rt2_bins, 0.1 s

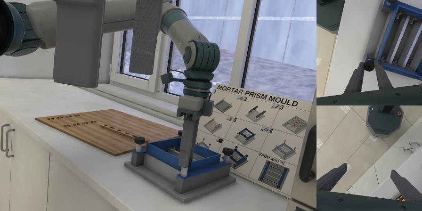R 496 -164 347, 0 0 -100, 0 100 0, 128. L 532 297 102, 0 0 -100, 15 99 0, 30. Base. Camera 575 -384 361, -19 96 -19, 97 21 13

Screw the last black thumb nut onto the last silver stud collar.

0 128 128 128 128 128 128 0 128 128 128 128 128 116 175 128 128 128
